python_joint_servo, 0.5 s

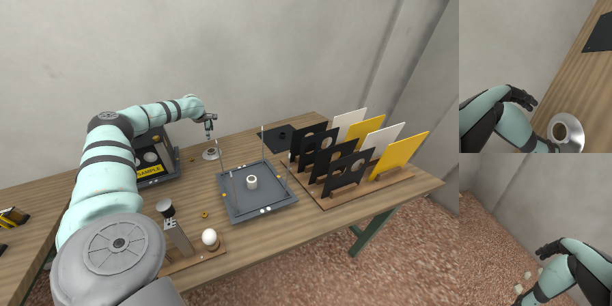R joints 144 112 -106 119 -132 108 -153, 442 -418 1124, 0 0 -100, 87 -50 0, 81, tips 13 -10 103, 18 89 104, 3 90 105. L joints 73 95 -78 70 97 -54 58, 544 646 915, 0 -1 -100, -76 -65 1, 66, tips 12 0 105, 18 -79 105, 3 -78 105. Torso joints 186. Base. Head 45 30. Camera 162 64 1316, 50 61 -62, 69 -71 -14
right.servo_j([2.520, 1.948, -1.855, 2.070, -2.300, 1.883, -2.676])
right.gripper.move(0.081)
right.move_thumb(0.013, -0.010, 0.103)
right.move_index(0.018, 0.089, 0.104)
right.move_middle(0.003, 0.090, 0.105)
left.servo_j([1.282, 1.665, -1.362, 1.224, 1.687, -0.946, 1.011])
left.gripper.move(0.066)
left.move_thumb(0.012, 0.000, 0.105)
left.move_index(0.018, -0.079, 0.105)
left.move_middle(0.003, -0.078, 0.105)
torso.move(0.186)
base.move(0.000, 0.000, 0.000)
head.move(0.780, 0.532)

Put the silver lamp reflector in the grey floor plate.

right.servo_j([2.522, 1.949, -1.853, 2.070, -2.301, 1.888, -2.679])
left.servo_j([1.150, 1.465, -1.434, 0.904, 1.775, -0.685, 0.762])
left.move_thumb(0.012, 0.000, 0.104)
head.move(0.778, 0.532)
